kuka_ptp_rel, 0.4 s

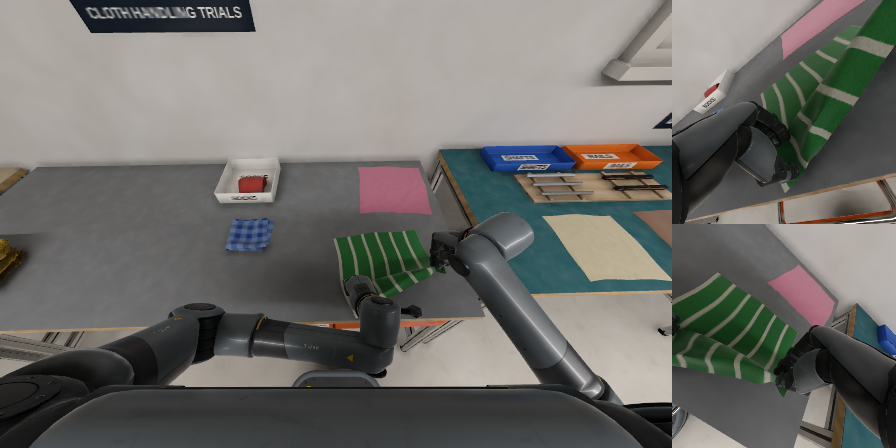R joints -13 40 -10 138 26 -88 27, 410 -271 923, -21 -2 -98, 98 7 -21, 0, tips 15 41 124, 24 51 125, 6 55 126, -13 47 121. L joints 30 16 -88 107 -6 -103 108, 352 -74 820, 1 0 -100, -97 -25 -1, 36, tips 17 -20 124, 26 -73 125, 6 -73 125, -15 -73 121. Torso joints 712. Base. Head 0 52. Camera 125 0 1460, 62 0 -79, 0 -100 0

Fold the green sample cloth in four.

R: PTP_REL {A1 0.20, A2 -0.01, A3 -0.01, A4 -0.25, A5 0.12, A6 0.00, A7 -0.05}
R: GRIP(0.5)
L: PTP_REL {A1 -0.30, A2 -0.09, A3 -0.31, A4 -1.60, A5 -0.22, A6 1.48, A7 0.38}
L: GRIP(36.4)
